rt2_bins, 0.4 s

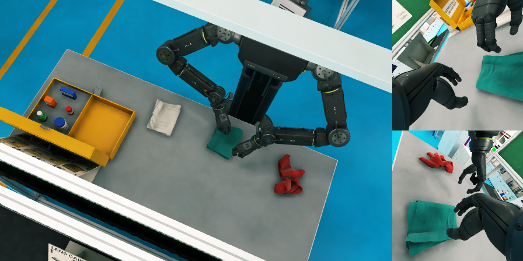R 290 -77 124, 3 2 -100, 67 74 3, 38, tips 13 14 104, 20 65 105, 5 65 105, -8 34 56, -18 33 50. L 375 42 125, 3 -2 -100, -68 73 -4, 36, tips 13 -16 104, 20 -65 105, 5 -64 105, -8 -33 56, -18 -33 50. Base. Camera 1051 -12 1894, -36 -10 -93, -40 92 6

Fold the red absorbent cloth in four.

0 136 164 133 132 124 82 150 128 129 128 128 127 128 128 126 128 128 128 128 128 128 128 116 189 133 124 125 175 143 128 127 128 127 130 128 128 129 128 128 127 128 128 128 128 128 128 128
